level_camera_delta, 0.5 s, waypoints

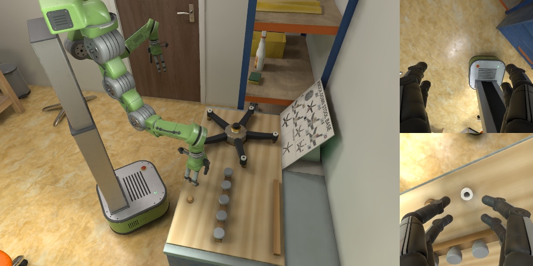R -29 918 678, 0 100 0, 53 0 85, 52, tips 18 -34 147, 18 34 146, -18 34 146, -18 -33 146. L -294 849 1521, 0 100 0, 48 0 -88, 126, tips 18 74 147, 18 -74 147, -18 -74 147, -18 74 147. Base. Camera 991, -1 70 72, 100 2 0

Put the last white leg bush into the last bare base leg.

R501525502500500500475t500514500i500487500m500487500r500513500 L500500500i500500500m500500500 B500500500
